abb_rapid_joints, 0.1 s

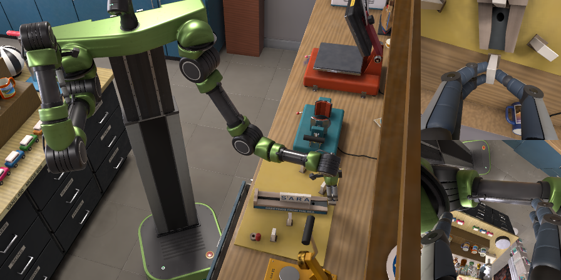R joints 8 91 122 5 107 -5, 230 -250 1618, 0 0 -100, 100 0 0, 126, tips 0 -75 146, 12 74 147, -12 74 147. L joints 43 25 75 -34 -102 -72, 455 644 961, 20 10 -98, -89 44 -14, 7, tips 0 13 144, 12 -11 146, -12 -12 146. Torso joints 749. Base. Camera 1437 -13 2437, -70 12 -70, 26 96 -8
T_ROB_R: MoveAbsJ [8.0,90.9,122.4,5.4,106.9,-4.6], vmax, fine, tool0;
T_ROB_R: g_MoveTo 126.1;
T_ROB_R: Set_thumb [0.0,-74.8,145.6];
T_ROB_R: Set_index [11.5,73.6,146.7];
T_ROB_R: Set_middle [-11.5,73.6,146.7];
T_ROB_L: MoveAbsJ [43.5,25.2,74.7,-33.8,-101.7,-71.8], vmax, fine, tool0;
T_ROB_L: g_MoveTo 7.2;
T_ROB_L: Set_thumb [0.0,12.9,143.9];
T_ROB_L: Set_index [11.5,-11.1,146.4];
T_ROB_L: Set_middle [-11.5,-11.7,146.2];
Set_torso [748.6];
Set_base [0.0,0.0,0.0];

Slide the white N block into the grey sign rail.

T_ROB_L: MoveAbsJ [43.3,25.9,72.9,-34.2,-102.0,-71.2], vmax, fine, tool0;
T_ROB_L: g_MoveTo 0.0;
T_ROB_L: Set_thumb [0.0,-16.1,126.9];
T_ROB_L: Set_index [11.5,14.6,132.0];
T_ROB_L: Set_middle [-11.5,14.3,133.1];
Set_base [0.0,0.1,0.0];
